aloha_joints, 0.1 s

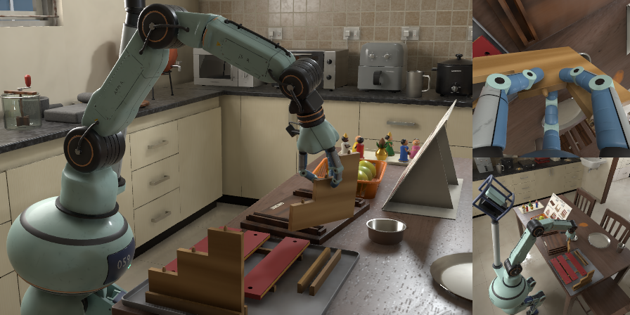R joints 7 18 84 22 55 -38, 576 2 907, 23 25 -94, 90 32 31, 20, tips 0 -20 146, 17 11 146, -12 7 148. Torso joints 106. Base. Camera 748 -1240 1261, -29 93 -24, 95 30 -1
[0.123, 0.317, 1.469, 0.376, 0.961, -0.670, 0.14, 0.000, -0.020, 0.146, 0.017, 0.011, 0.146, -0.012, 0.007, 0.148, 0.106, 0.000, 0.000, 0.000]

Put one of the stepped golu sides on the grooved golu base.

[-0.015, 0.254, 1.566, 0.240, 0.815, -0.247, 0.04, 0.000, -0.017, 0.145, 0.010, 0.014, 0.145, 0.001, 0.000, 0.141, 0.106, 0.000, 0.000, 0.000]
